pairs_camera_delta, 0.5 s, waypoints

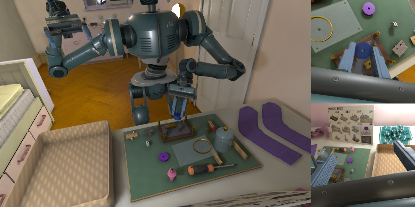R -288 -218 597, 50 76 -43, -85 32 -41, 110. L 97 44 751, -19 98 6, -89 -20 41, 29. Base. Camera 590, -7 -84 -55

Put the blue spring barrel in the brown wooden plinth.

R: rotation rx=+0.0 ry=+0.0 rz=+0.1 | L: position x=+31 y=+0 z=+41 rotation rx=+0.3 ry=+0.0 rz=-0.1 grip=-6
